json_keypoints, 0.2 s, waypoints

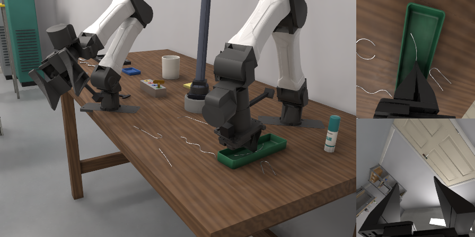R 348 -305 984, 95 24 -23, -9 85 52, 75. L 313 183 880, -18 16 -97, 68 74 -1, 0. Camera 1134 133 1274, -91 -17 -37, -18 98 1
{"right": {"points": [234.8, -332.9, 1010.9, 352.3, -344.9, 959.0, 344.1, -264.4, 1008.8]}, "left": {"points": [335.3, 163.5, 996.5, 320.0, 190.4, 880.1, 306.5, 175.7, 880.3]}}

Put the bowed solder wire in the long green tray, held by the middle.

{"left": {"points": [336.3, 164.1, 993.5, 321.0, 190.9, 877.1, 307.5, 176.2, 877.2]}}
